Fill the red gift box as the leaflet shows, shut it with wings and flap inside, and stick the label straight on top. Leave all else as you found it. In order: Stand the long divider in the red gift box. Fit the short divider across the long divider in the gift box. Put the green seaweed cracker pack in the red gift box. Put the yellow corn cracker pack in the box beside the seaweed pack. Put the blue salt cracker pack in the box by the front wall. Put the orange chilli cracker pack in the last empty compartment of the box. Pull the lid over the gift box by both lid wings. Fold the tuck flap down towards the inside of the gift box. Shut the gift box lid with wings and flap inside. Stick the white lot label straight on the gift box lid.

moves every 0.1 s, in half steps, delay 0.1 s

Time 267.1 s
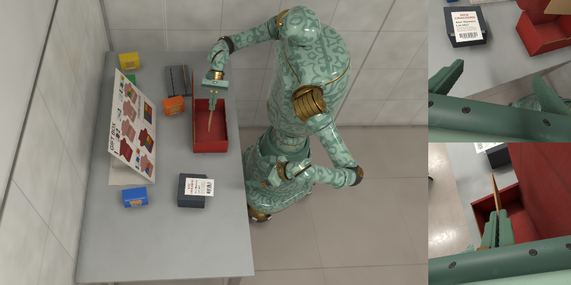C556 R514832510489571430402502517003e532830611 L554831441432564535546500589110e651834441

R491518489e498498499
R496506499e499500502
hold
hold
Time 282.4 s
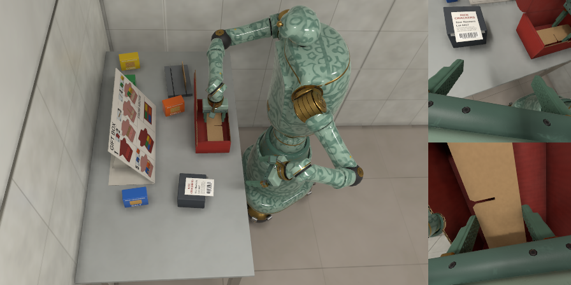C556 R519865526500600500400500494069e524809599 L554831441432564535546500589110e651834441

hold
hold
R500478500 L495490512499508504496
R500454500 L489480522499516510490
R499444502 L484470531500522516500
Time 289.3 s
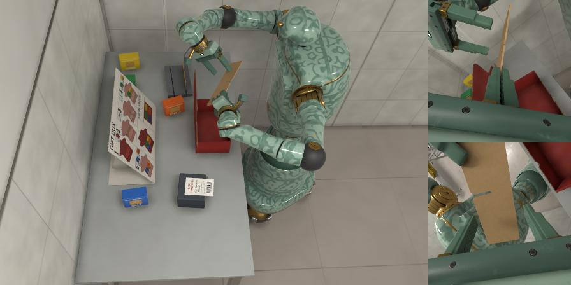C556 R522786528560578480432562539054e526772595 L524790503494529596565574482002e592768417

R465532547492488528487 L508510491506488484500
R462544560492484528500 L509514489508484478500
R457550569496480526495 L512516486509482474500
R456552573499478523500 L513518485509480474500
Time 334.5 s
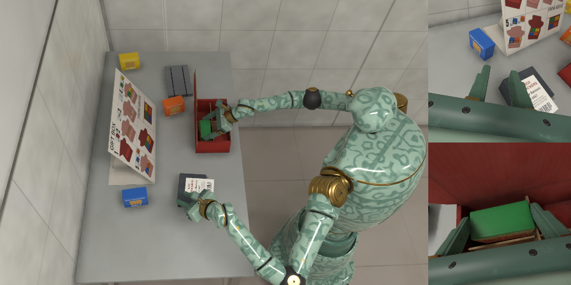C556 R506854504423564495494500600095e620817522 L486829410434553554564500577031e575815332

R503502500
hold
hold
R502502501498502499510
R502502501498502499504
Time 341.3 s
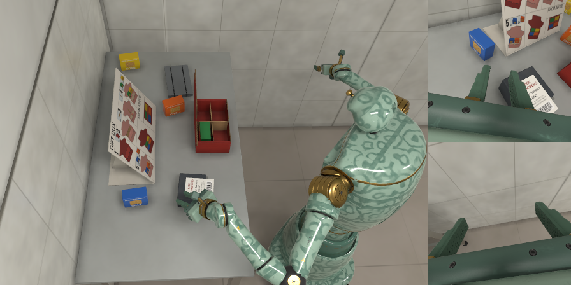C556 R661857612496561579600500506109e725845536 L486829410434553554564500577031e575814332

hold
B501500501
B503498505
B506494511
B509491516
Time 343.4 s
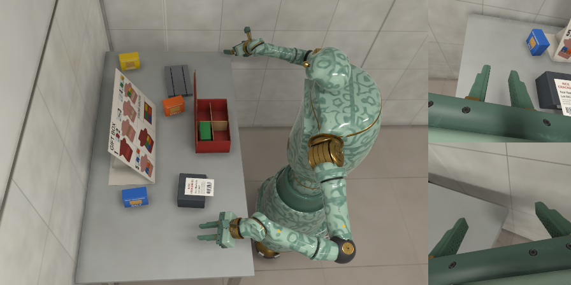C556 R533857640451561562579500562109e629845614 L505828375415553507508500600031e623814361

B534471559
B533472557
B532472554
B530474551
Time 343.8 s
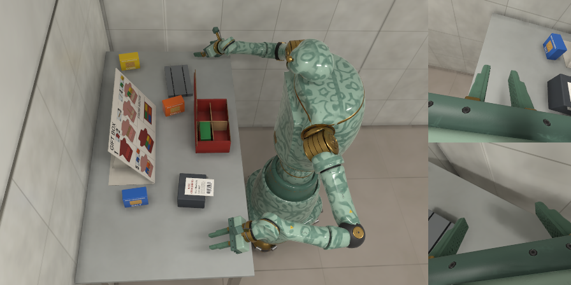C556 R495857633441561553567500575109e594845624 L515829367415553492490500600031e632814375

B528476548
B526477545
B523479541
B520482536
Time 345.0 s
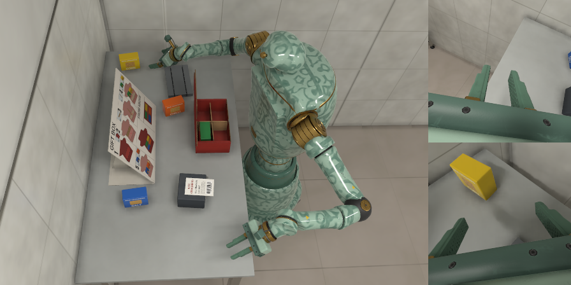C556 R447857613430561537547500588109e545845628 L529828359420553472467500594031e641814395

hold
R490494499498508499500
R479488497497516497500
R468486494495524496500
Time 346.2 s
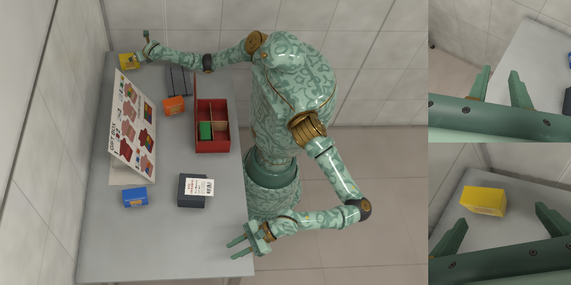C556 R426847608463572559586502552109e507843593 L529829359420553472467500594031e641814395

R461478490494532495500
R461478490495530496500
R467480490494526498500
R477486493496520499500
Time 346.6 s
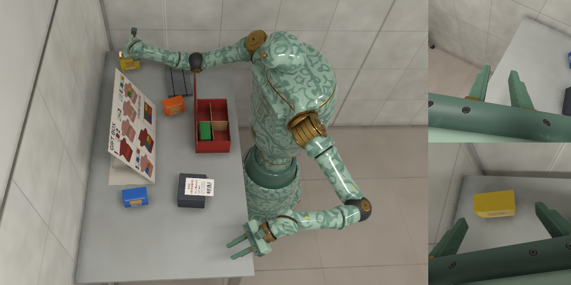C556 R417842605480576562595500531109e495828582 L529829359420553472467500594031e641814395

R483492496498512499500
R490496499498506499500
hold
R502500501
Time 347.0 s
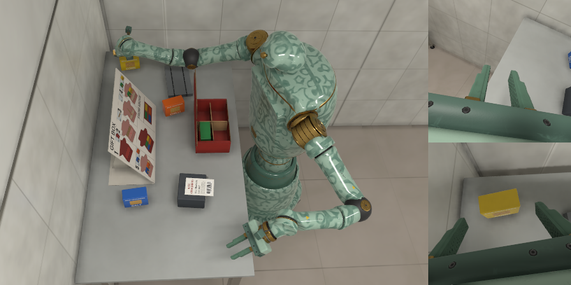C556 R415840605485577562597499525109e492821580 L529829359420553472467500594031e641814395

hold
R500502503
R495514515
R492526528500502503500
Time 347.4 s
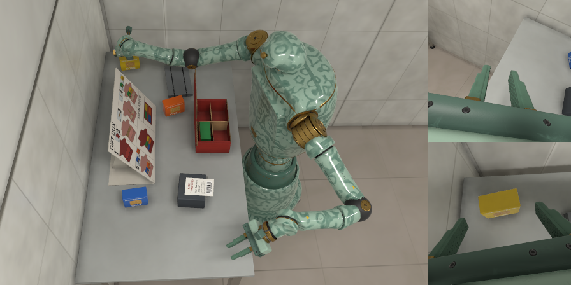C556 R414842606484577562597499525109e492822581 L529829359420553472467500594031e641814395

R490532536
R490536536
R491534532
R494532526
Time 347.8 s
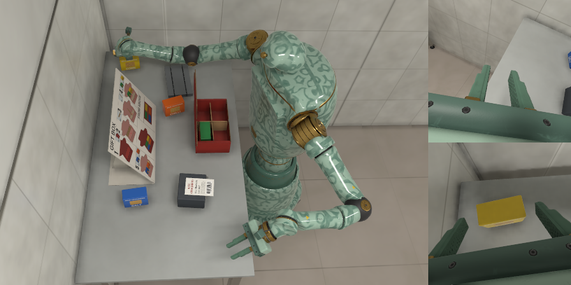C556 R412850613484576563597500524109e492821585 L529829359420553472467500594031e641814395

R496532520
R497532516
R497528516
R498522514
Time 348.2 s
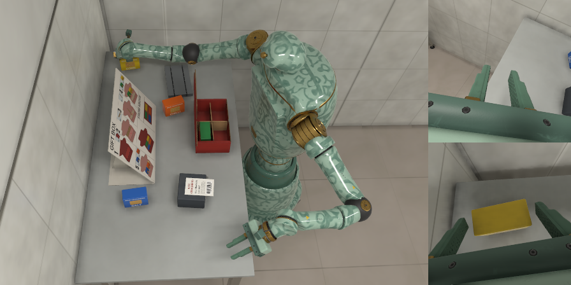C556 R411857617484576562597500524109e492820587 L529829359420553472467500594031e641814395

R499512507
hold
R500500500
hold
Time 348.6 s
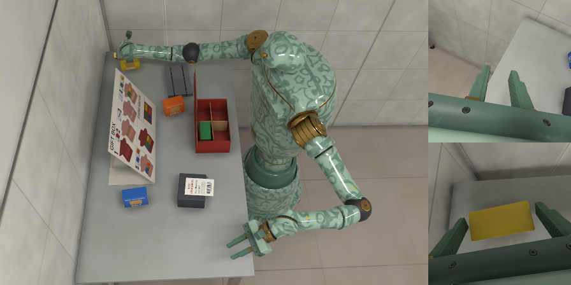C556 R410859618484576562597501524109e492820587 L529829359420553472467500594031e641814395

R500498500500500500481
hold
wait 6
R500500500
hold
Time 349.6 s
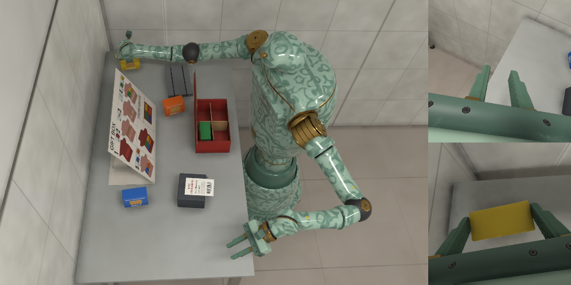C556 R410858618484576562597501524095e492820587 L529829359420553472467500594031e641814395

hold
R501482498
R503462497
R517452496
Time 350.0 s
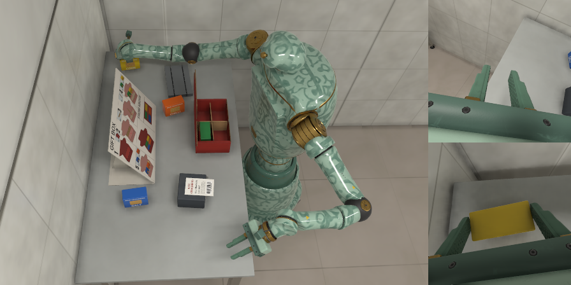C556 R410856618484577562597501524095e492820587 L529829359420553472467500594031e641814395

R533456492
R550472488
R557488486
R549498489
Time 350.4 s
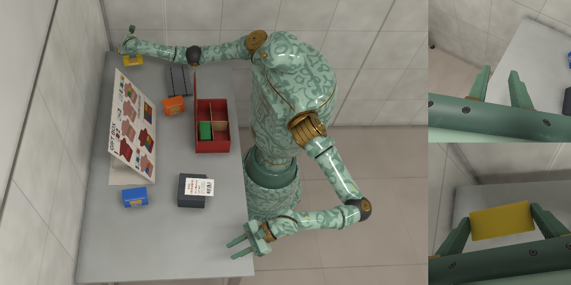C556 R419848616483577562597501525095e498831589 L529829359420553472467500594031e641814395

R535500493
R518500497
hold
hold
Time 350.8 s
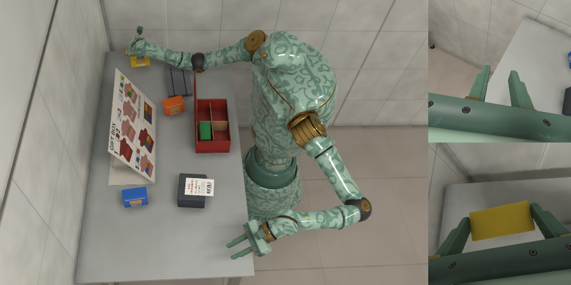C556 R425849615484577562597501524095e500835588 L529829359420553472467500594031e641814395

hold
B499501498
B497505491
B494511481
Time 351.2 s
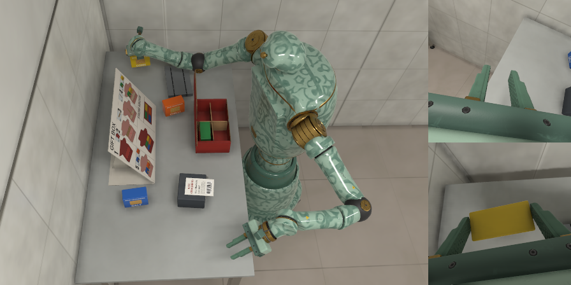C556 R426849615485577562597500523095e502835588 L528829360420553472467500595031e641814394

B491518470
B488523461
B485528453
B483533445
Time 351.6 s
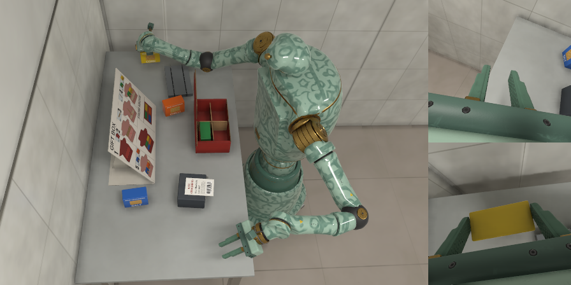C556 R443849626491577564599501513095e518835591 L519829361417553480477500597031e634814382

B481536438
B480539434
B479542430
B478543428
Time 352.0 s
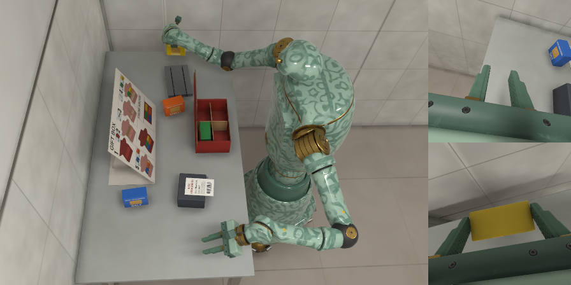C556 R479849641503577564600501494095e547835592 L502828366415553497497500600031e618814364

B478542429
B479542430
B480541432
B481538436
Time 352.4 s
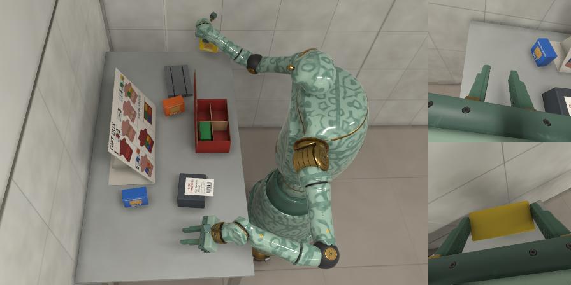C556 R522849649517577562596501472095e577835586 L485828376416553516519500598031e597814348

B482534442
B484530450
B487525457
B490520466
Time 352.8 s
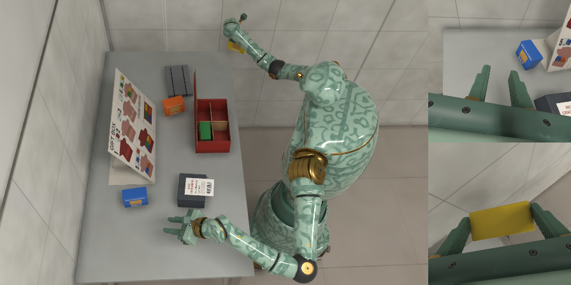C556 R556849648528577558590501456095e599835578 L473828385420553530535500594031e580814340

B492514476
B495508486
hold
hold
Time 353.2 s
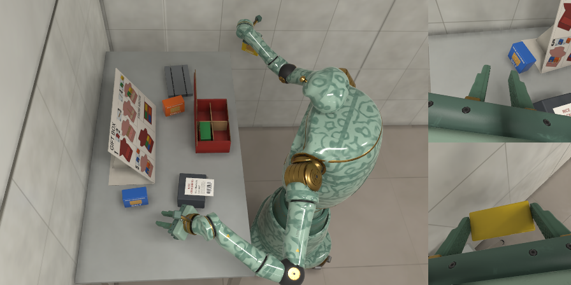C556 R569848646531577556587501450095e605835575 L469828390422553535541500591031e575814338

hold
hold
hold
R501498498
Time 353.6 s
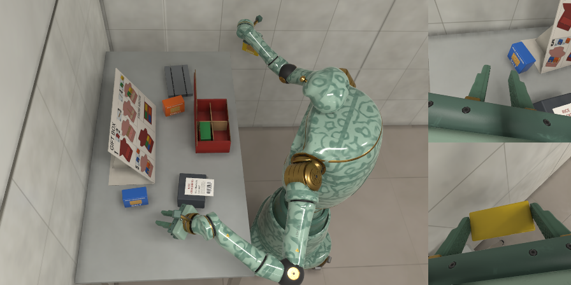C556 R569849646531577556587501450095e605835575 L469829390422553535541500591031e575814338

hold
hold
R490494484500492500500
R476490466497482500500
R465486452497474500500
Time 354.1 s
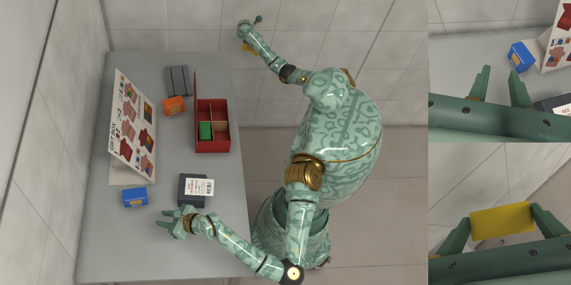C556 R567848644529577557589501455095e604838573 L469828390422553535541500591031e575814338

R457484442497468500500
R455484438497466500500
R454484437497466500500
R454484440497466500500
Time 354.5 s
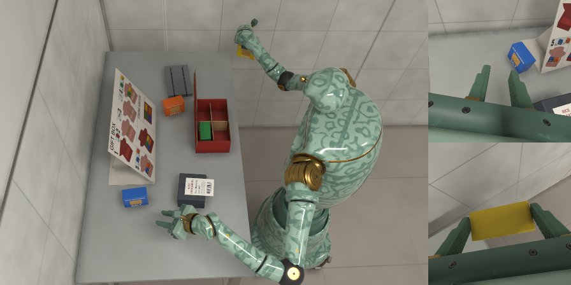C556 R558845631514578561598500478095e602843566 L469829390422553535541500591031e575814338

R453484444497464500500
R453484450500464500500
R455484457502464501500
R456486462503464503500
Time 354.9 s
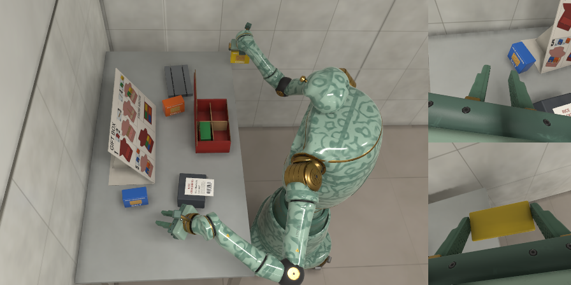C556 R547841619497578562600500505095e601845562 L469829390422553535541500591031e575814338

R458486466503466503500
R460486473506466502500
R460486479507466504500
R463488482507466504500e527492531
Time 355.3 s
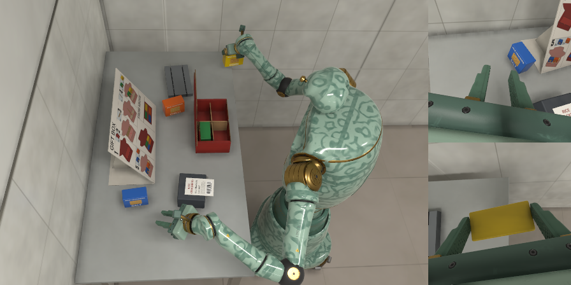C556 R538838612479575562595501532095e603845565 L469829390422553535541500591031e575814338

R463488479507464504500
R465486470506464502500
R467484459503464503500
R470482448503464503500
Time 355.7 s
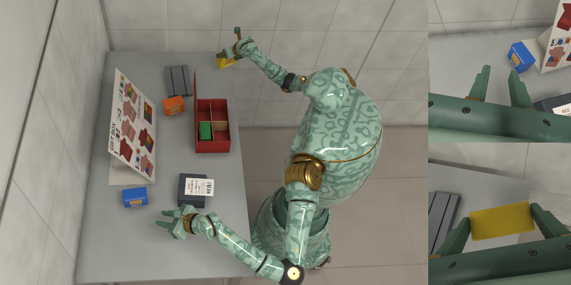C556 R530835606461572558583500556095e607843569 L469829390422553535541500591031e575814338

R474482438503466500500
R474482428500466497500
R475482418498464496500
R479480411498464496500
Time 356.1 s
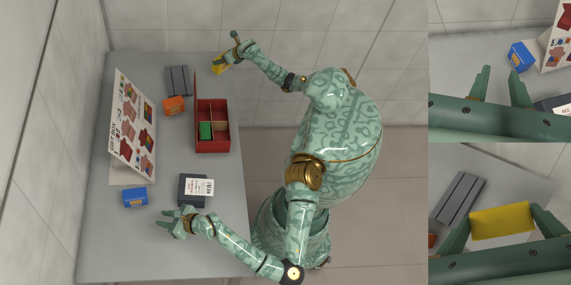C556 R524832591447571546565499576095e605844567 L469829390422553535541500591031e575814338

R481480405495466496500e468504470
R482482401494466495500e462502462
R484482399495466493500e460500461
R483484396497464495500e465494467
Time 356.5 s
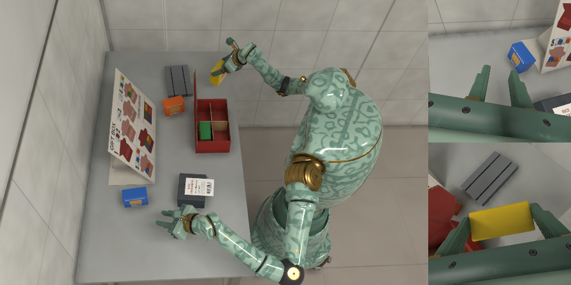C556 R520828569439574529542499591095e597844560 L469829390422553535541500591031e575814338

R483486396497464495500e476480498
R484492399497466495500e485470521
R485502403495466496500e486482507
R486518409496466499500e490506478
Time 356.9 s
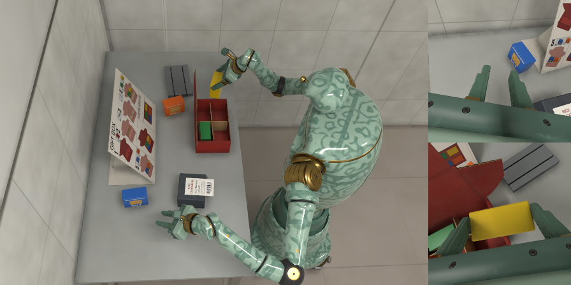C556 R517826546437577511516499599095e593840560 L469829390422553535541500591031e575814338

R485528419497468500500e496522465
R488528440499476502500
R493522462499484502500
R497512482499492502500
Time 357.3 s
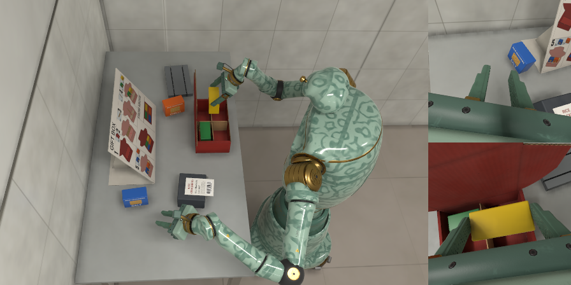C556 R514831531436577497495500600095e593844554 L469829390422553535541500591031e575814338

R500502494
R501498498
hold
hold
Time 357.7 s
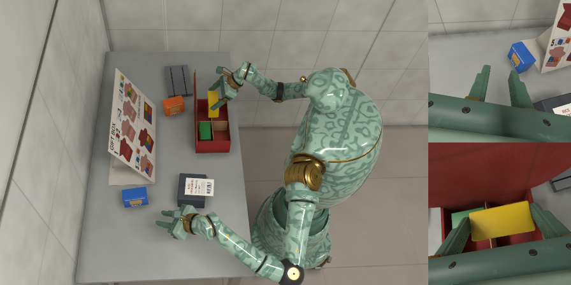C556 R513832529436577495493500600095e593844554 L469829390422553535541500591031e575814338

hold
hold
R503498500
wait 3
R482502506
R464508509500502500500
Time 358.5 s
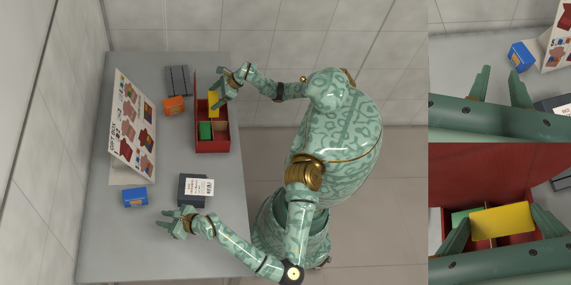C556 R513832529436577495493500600095e592844553 L469829390422553535541500591031e575814338

R459514507
R465522507
R482532506500502503500e509514489
R496538502e518522492
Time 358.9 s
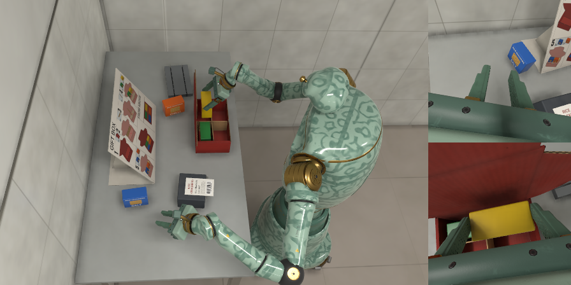C556 R505836531436577496494500600095e592844552 L469829390422553535541500591031e575814338

R501542498e521522497
R503542500e520518498
R503536500e517514499
R503530497e513512498
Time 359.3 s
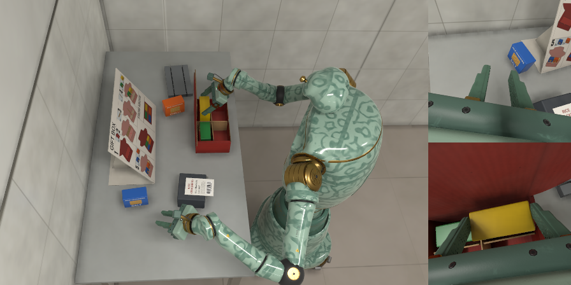C556 R504846531435576496494500600095e596849551 L469829390422553535541500591031e575814338

R502522494e508510497
R502516494e507506495
R501508496
hold
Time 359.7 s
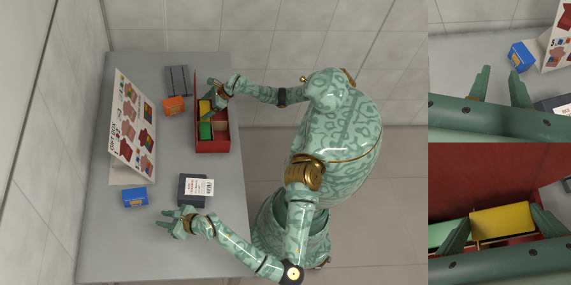C556 R504850530435576496494500600095e598850550 L469829390422553535541500591031e575814338

hold
hold
R501500498
R501504498
R501508498
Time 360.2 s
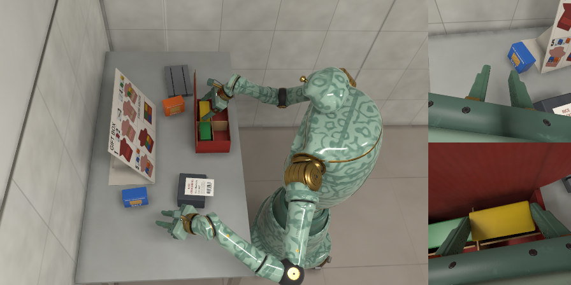C556 R504851530435576496494500600095e598850550 L469829390422553535541500591031e575814338

R502510501
R502510501501500498500
R501510498
R501510498
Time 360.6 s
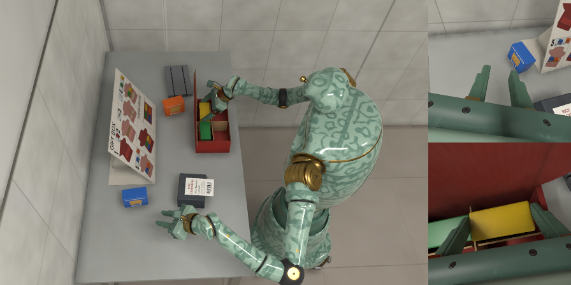C556 R504854530436577497494500600095e599851550 L469829390422553535541500591031e575814338

R500498500
hold
R500498500
R503498500
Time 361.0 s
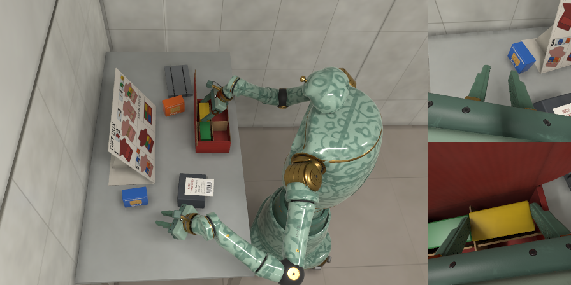C556 R504854530436577497494500600095e599851550 L469829390422553535541500591031e575814338

hold
hold
R500500500500500500510
R500498500500500500504
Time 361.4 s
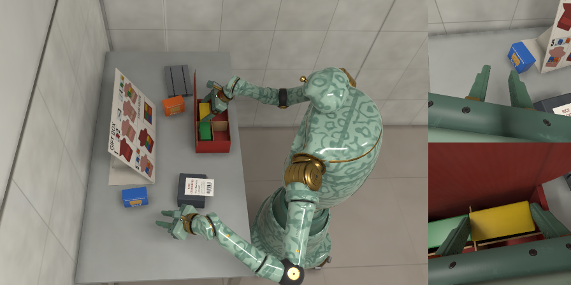C556 R504854530436577497494500600104e599851550 L469829390422553535541500591031e575814338

hold
hold
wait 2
R500476500 L498522493500494503508
R503452503 L495546490502486504531
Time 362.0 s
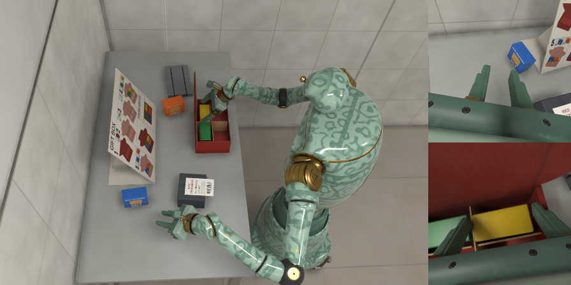C556 R504853530436577497494500600099e598850551 L469829389422552534540500592031e575815338

R518446513499502502500 L487564500502480501500
R536452528500504503503 L480576514501476498514
R556478548502506504500e540514527 L469566536500472497500e446522523
R571502561500508506500e568528532 L463548555498470496500e417508529
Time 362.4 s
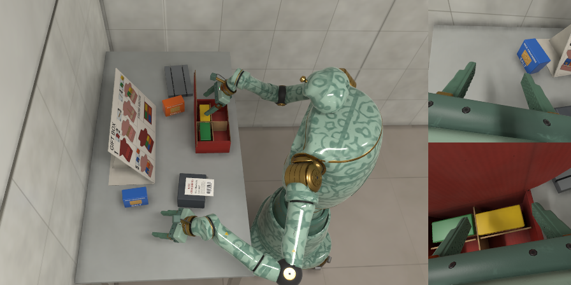C556 R510842534434575498497499600102e601850555 L465844391417552522525499597076e569820342

R568510558500506506500e572524533 L468520559498474493500e410482528
R561510549500506503500e568518529 L476498553499476492500e422500536
R559508545500506503503e566514525 L480488551499478492500e439550559
R565510553500508506500e582514528 L478484566501478490500e435580589
